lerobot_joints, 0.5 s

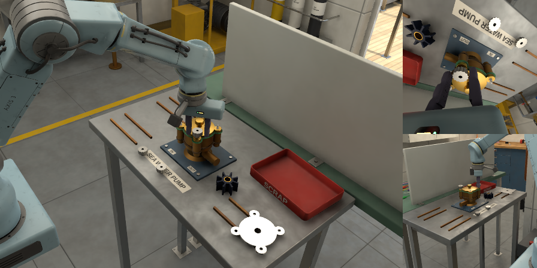R joints 45 30 35 96 -39 70 -63, 538 -181 120, 0 0 -100, -64 77 0, 34. Torso joints 477. Base. Camera 31 -811 717, 52 61 -60, 78 -63 4
{"j1.pos": 45.0, "j2.pos": 30.5, "j3.pos": 35.1, "j4.pos": 95.9, "j5.pos": -39.2, "j6.pos": 70.2, "j7.pos": -62.9, "grip.pos": 47, "t1.pos": 477.3, "forward.pos": 0.0, "left.pos": 0.0, "turn_left.pos": 0.0}

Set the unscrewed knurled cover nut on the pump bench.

{"j1.pos": 34.7, "j2.pos": 30.0, "j3.pos": 21.8, "j4.pos": 92.7, "j5.pos": -31.9, "j6.pos": 70.0, "j7.pos": -6.8, "grip.pos": 47, "t1.pos": 477.3, "forward.pos": 0.1, "left.pos": 0.0, "turn_left.pos": 0.0}
